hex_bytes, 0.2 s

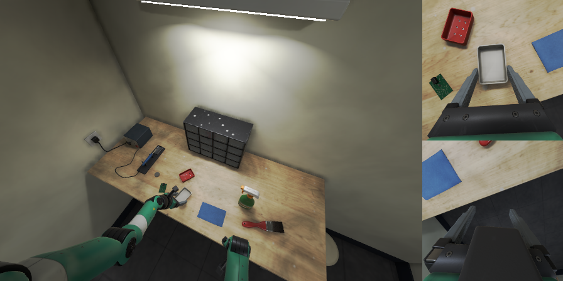R 89 841 29, 0 100 0, 64 0 -77, 80. L -181 911 289, 31 87 39, 77 0 -63, 64. Base. Camera 943, 0 78 62, 100 0 0

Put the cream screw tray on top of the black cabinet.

80080080080080080000086E80373E80080080041F800800800
